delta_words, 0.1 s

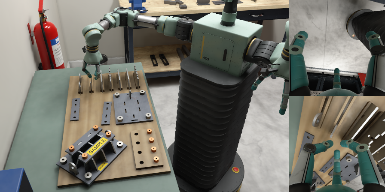R -274 786 1243, -7 100 -1, 99 7 15, 22, tips 0 -19 147, 16 9 147, -16 10 146. L 457 567 761, 0 100 0, -76 0 65, 142, tips 0 82 147, 71 -41 147, -71 -41 147. Base. Camera 1753, 0 60 80, 100 1 0

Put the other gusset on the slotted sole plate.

R left 22 down 19 away 9 tipleft 1t500500500i500500499m500499500 L right 0 tipaway 0 B500500500
